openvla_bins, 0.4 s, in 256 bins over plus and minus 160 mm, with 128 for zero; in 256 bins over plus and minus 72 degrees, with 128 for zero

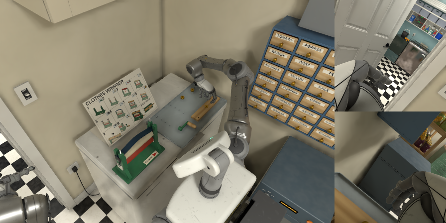R 253 -85 1475, -1 69 72, 81 42 -40, 63, tips 12 11 134, 26 91 136, 7 90 136, -11 43 71. L -552 204 826, 0 -35 94, 100 -6 -3, 104, tips 9 10 133, 25 -112 135, 6 -113 135, -11 -113 131. Base. Camera 1124, 1 -68 -73

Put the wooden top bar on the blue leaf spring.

136 126 137 128 133 133 156 128 128 128 128 128 128 128 128 128 128 128 128 128 128 128 128 128 128 255 128 128 128 128 128 128 128 128 128 128 128 128 128 128 128
